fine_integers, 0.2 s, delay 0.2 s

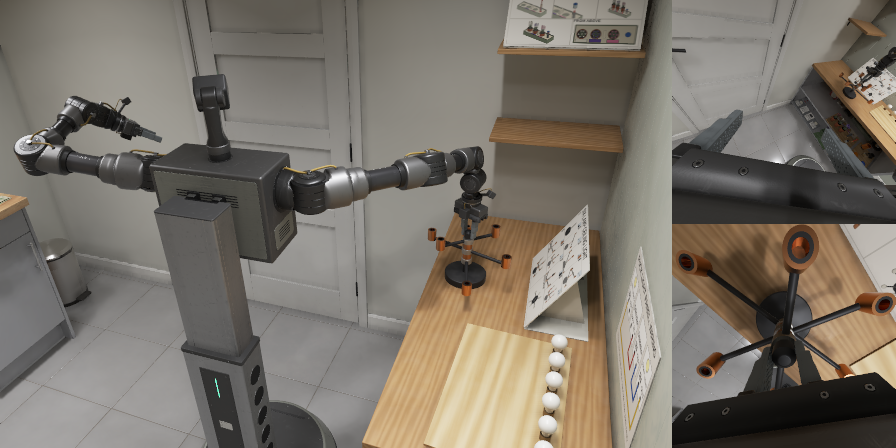R 540 -643 193, 0 0 -100, -51 -86 0, 30. L 389 508 518, 59 -59 -56, -64 -76 13, 110. Base. Camera -1117 -815 1186, 80 33 -50, 35 -94 -5
54037,-64317,19292,-30276,8367,-44,2981,38864,50802,51843,23256,-7568,11640,11000,0,0,0

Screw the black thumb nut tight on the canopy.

54108,-64261,19183,-23726,20614,-52,2202,38926,50755,51871,23258,-7579,11632,11000,-1,-3,0
